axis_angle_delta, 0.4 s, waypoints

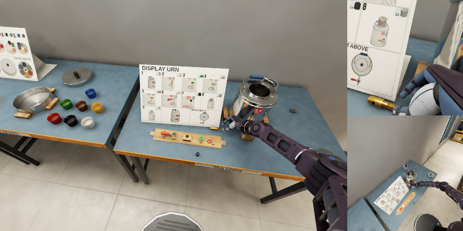R 596 -176 38, 2 55 -84, 100 -3 0, 7, tips 13 26 104, 13 54 106, 5 37 62, -8 34 55, -18 34 49. Base. Camera 126 9 672, 62 10 -78, 15 -99 0

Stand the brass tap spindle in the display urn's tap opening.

position: 0.0 1.7 -2.5; thumb: 0.0 0.0 0.0; index: 0.0 0.0 0.0; middle: 0.0 0.0 -0.1; ring: 0.0 0.0 0.0; little: 0.0 0.0 -0.1
